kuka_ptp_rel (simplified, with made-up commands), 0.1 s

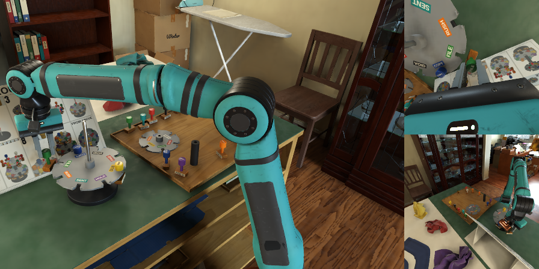R joints -33 14 84 0 82 42, 679 409 948, 0 0 -100, 15 99 0, 22. Camera -179 600 1523, 62 -58 -53, -65 -76 7

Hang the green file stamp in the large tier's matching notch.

GRIP(0.2)
